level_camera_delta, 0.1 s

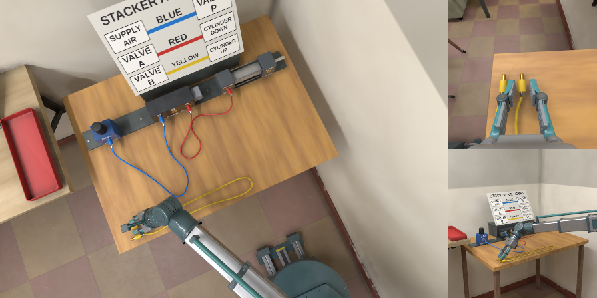R -321 1064 -115, -64 71 -28, -40 0 92, 27. Base. Camera 1090, 0 99 15, 100 0 0

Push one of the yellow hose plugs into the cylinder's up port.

R501505500500500500500 B500500500
